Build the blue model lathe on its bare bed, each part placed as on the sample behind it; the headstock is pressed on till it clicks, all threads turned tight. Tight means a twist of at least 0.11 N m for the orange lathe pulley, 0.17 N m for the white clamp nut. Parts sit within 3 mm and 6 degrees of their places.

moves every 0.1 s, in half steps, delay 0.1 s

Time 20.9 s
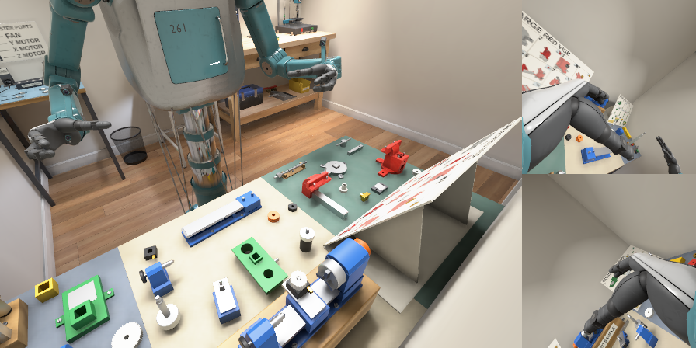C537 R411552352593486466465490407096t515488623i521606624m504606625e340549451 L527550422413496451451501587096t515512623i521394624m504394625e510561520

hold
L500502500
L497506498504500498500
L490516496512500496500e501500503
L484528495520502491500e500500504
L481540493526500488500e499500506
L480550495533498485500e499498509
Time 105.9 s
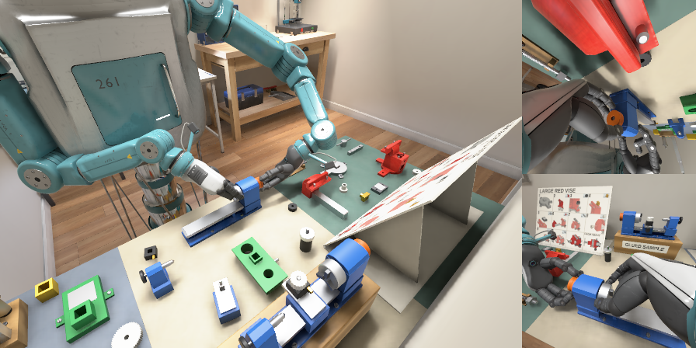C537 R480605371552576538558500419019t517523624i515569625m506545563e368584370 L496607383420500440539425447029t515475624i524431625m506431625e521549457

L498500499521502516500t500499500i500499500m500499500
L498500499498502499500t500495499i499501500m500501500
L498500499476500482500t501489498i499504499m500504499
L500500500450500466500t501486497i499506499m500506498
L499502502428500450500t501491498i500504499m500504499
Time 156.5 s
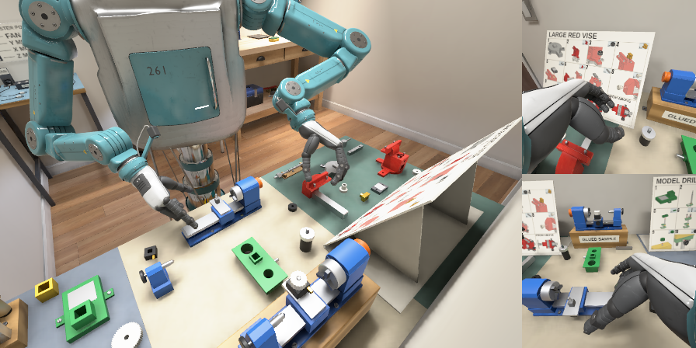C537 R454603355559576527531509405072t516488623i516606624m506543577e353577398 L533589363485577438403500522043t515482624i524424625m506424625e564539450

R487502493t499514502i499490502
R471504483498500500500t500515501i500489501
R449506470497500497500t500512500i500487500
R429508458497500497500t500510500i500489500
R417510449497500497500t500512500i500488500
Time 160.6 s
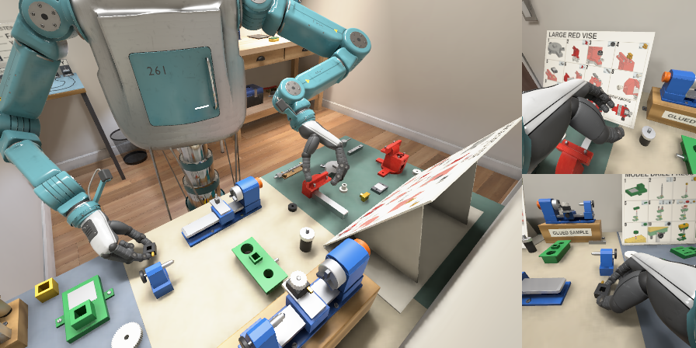C537 R430615338563574521532500405011t515529624i516566625m506544567e336566394 L533589363485577438403500522043t515482624i524424625m506424625e564539450

R569456556500482500500m500500497
R580462563500478500500t501509498i501491498m500500497
R582464565500478498500t501511497i501489497m500501498
R582462565500478498500i501490497
R580462565500480500500t501508498i501492498m500501499
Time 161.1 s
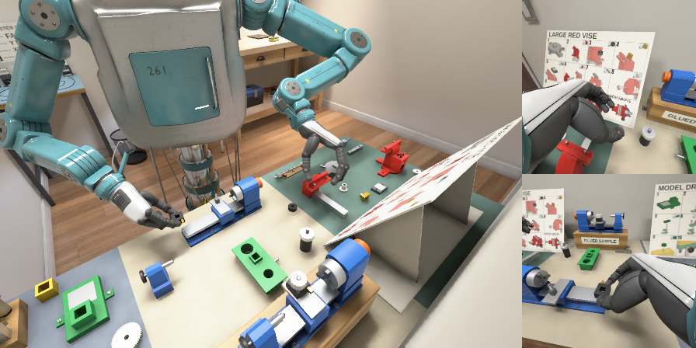C537 R449605353559574532548500412010t515530624i515566625m506544563e346572393 L533589363485577438403500522043t515482624i524424625m506424625e564539450

R575466560502480500500t501506499i501494499
R568472554502482500500e553516483
R547488537500488500500e538510488
R524506520500494500500
R508512508t500508498i501492498
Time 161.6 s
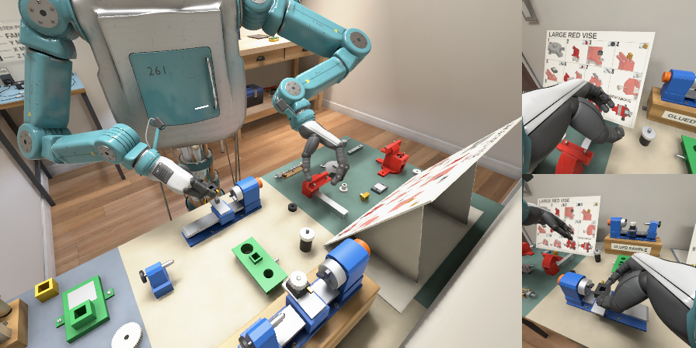C537 R465598366553575540560500420011t516529624i515566625m506545563e357576390 L533589363485577438403500522043t515482624i524424625m506424625e564539450

hold
R500502500
hold
hold
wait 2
R498500500
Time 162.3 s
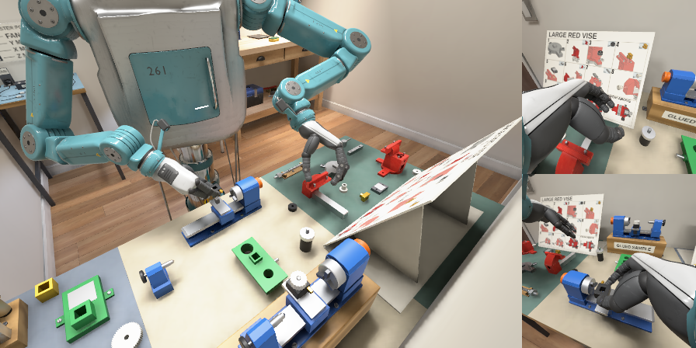C537 R466600367553574541560500420011t515529624i515566625m506545563e357576391 L533589363485577438403500522043t515482624i524424625m506424625e564539450

hold
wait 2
R500502500
R500504500502502500500
R500508502
R500510500
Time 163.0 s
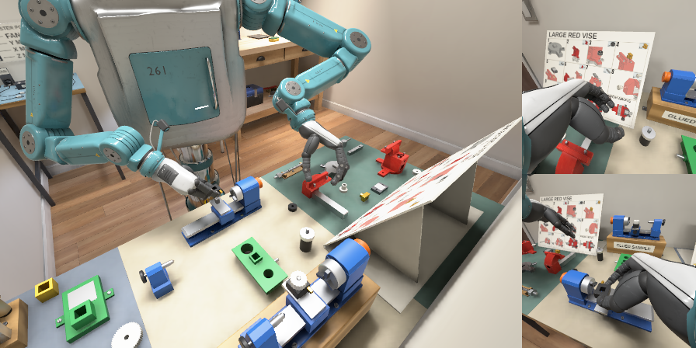C537 R465600367553574541560501420011t515529624i515566625m506545563e357576391 L533589363485577438403500522043t515482624i524424625m506424625e564539450

R500510500
R500510500
R500512500
R500512500
R500510500
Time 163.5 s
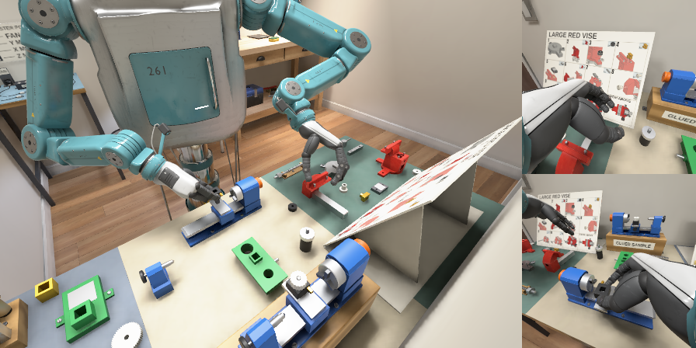C537 R465603367553574541560501420011t515529624i515566625m506545563e357577392 L533589363485577438403500522043t515482624i524424625m506424625e564539450

R500510500
R500512500
R500512500
R500510500
R500510500
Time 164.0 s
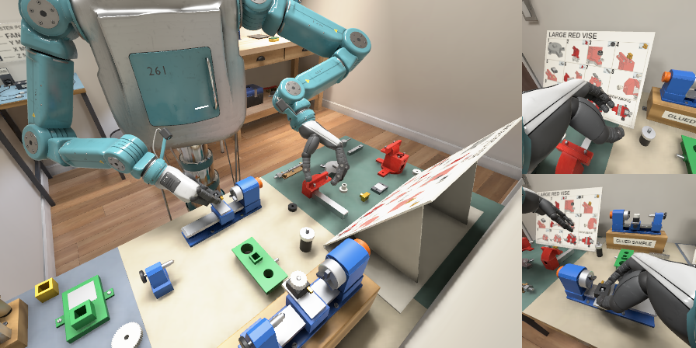C537 R465606367553574541560501420011t515529624i515566625m506545563e357577393 L533589363485577438403500522043t515482624i524424625m506424625e564539450

R500510500
R500512500
R500510500
R500508500
R500506500
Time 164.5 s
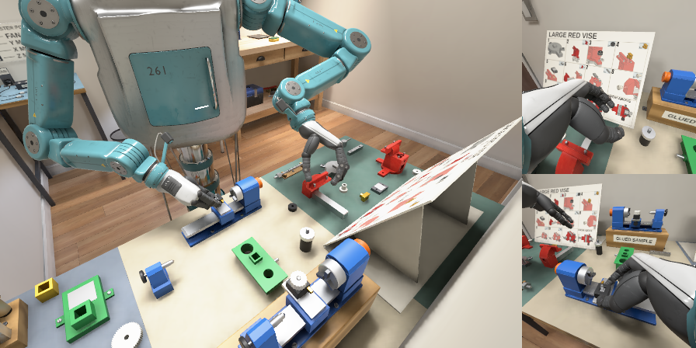C537 R465609367553574541560501420011t515529624i515566625m506545563e357577393 L533589363485577438403500522043t515482624i524424625m506424625e564539450

hold
Rt501509498i501491498
Rt501511497i501489497
Rt502513497i502487497
Rt501512497i501489497
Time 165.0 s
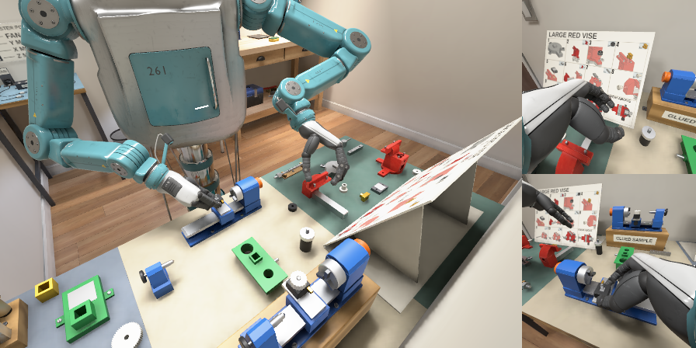C537 R465609367554574541560501420011t516529624i515565625m506545563e357577393 L533589363485577438403500522043t515482624i524424625m506424625e564539450

Rt500505499i500495499
Rt500499500i500501500
Rt500499500i500502500
Rt500498500i500502500
Rt500498500i500503500
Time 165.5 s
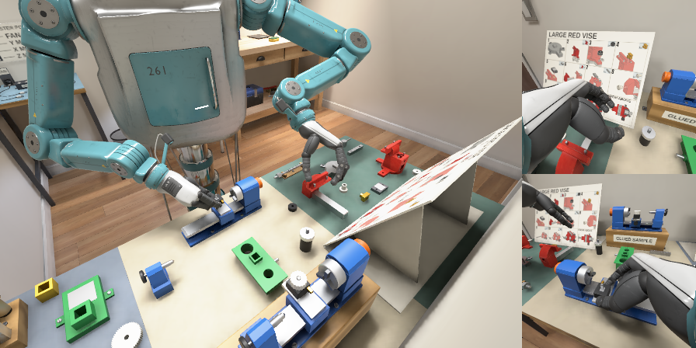C537 R465609367554574541560501420013t516528625i515567625m506545563e357577393 L533589363485577438403500522043t515482624i524424625m506424625e564539450

Rt500496500i500505500
Ri500505500
Ri500505501
Ri500505501
hold
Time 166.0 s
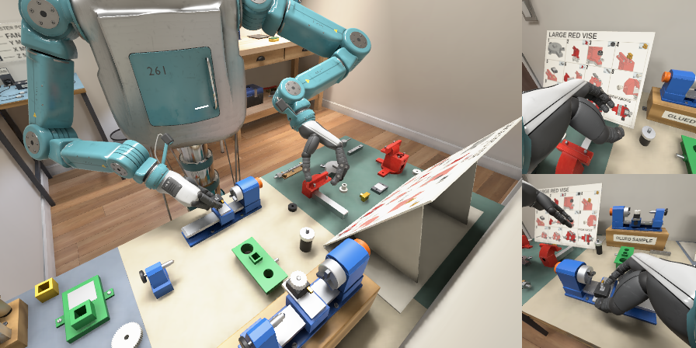C537 R465609367554574541560501420020t516524625i516572625m506545563e357577393 L533589363485577438403500522043t515482624i524424625m506424625e564539450

Ri499504500
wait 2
Ri499502500
hold
R498498498 L504498499t500499500i500501500
R493492494 L513492497502498500500t500493499i500504499m500503499
R483480486500504500500i499501500 L528480494506496501500t500499500i500501500m500501500
R469464473500508500500t500499500i500498500m500499504 L549466490510492500500t501493499i500503499m500504499
R459458462500516500500m500498507 L570456489512490501500t500502501i500500501m500500501
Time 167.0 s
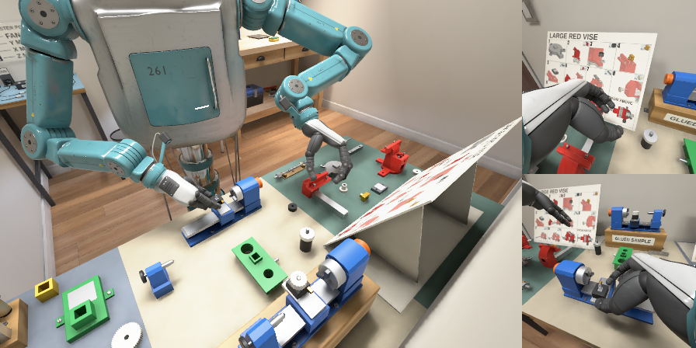C537 R463606365554574540558501419021t516524625i515574625m506545563e354576392 L537587362486578439402498520038t515479624i524426625m506426625e565535450

R458464458500526500500m500498507 L587450488516486502500t500497500i500502500m500501500
R462474459500534502500m500500506 L594452492518484500500t500503501i500499501m500499501
R464480459500536502500m500501505 L600460500520484500500
R464480457500538502500 L604470511520484500500i500499500
R462482457500538502500 L604482521522482501500
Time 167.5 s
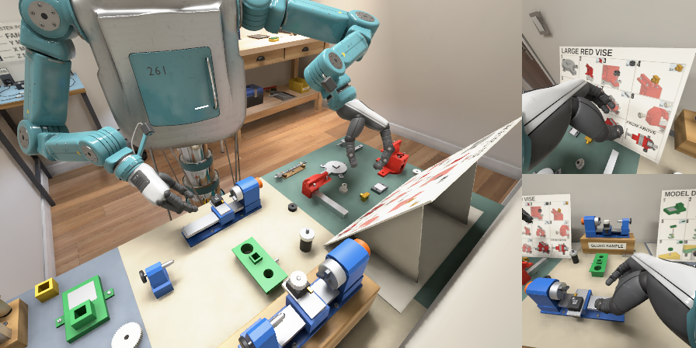C537 R452598352563575522532501405020t516523625i515572625m507544573e350576399 L563575362493588453400495505038t515479624i524426626m506426626e568525453

R464480459498536502500 L602492529522482501500
R464480459498536502500 L600496537522482501500
R464480457500538502500 L599498544522482501500
R466480460500538502500 L595500552522482501500
R468480460500536502500 L590502557520482500500
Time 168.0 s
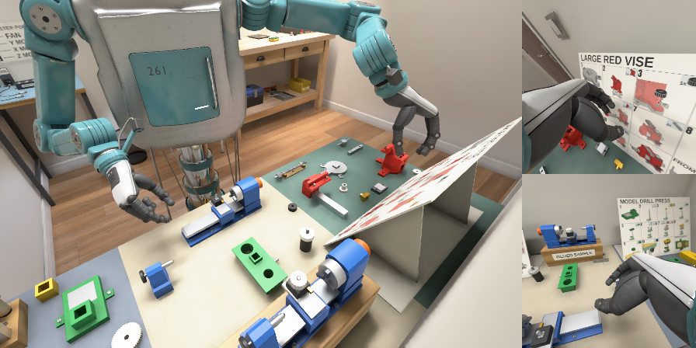C537 R443593342566575502502501400020t516523625i515572625m507544574e354579406 L587574371498595469401494490038t515479625i524426625m506426626e569520457

R469484464499532504500 L587508562520482500500
R474488470500526502500 L579520567520482500500
R482490478498518502500e512502501 L571536569518484500500
R490494488498510502500e505500497 L562550569516486500500
R497496495500504500500 L554562569514488501500
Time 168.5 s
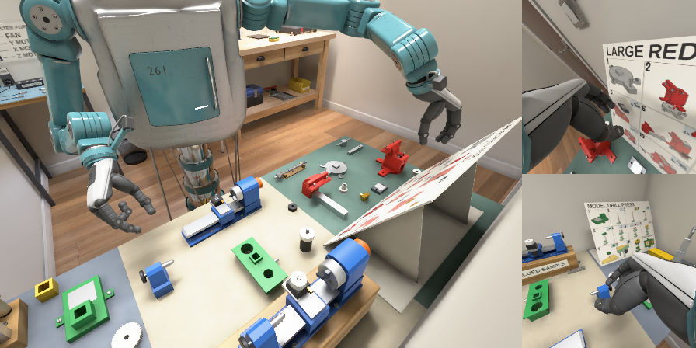C537 R437589333563576487479500402020t516523625i515572625m507544574e359581407 L608580389500599486403496474038t515479625i524426625m506426626e569518460

L548570568514490501500
L545574565513490499500
L540574560513490499500
L533572552510492500500e499518487
L524564540508494500500
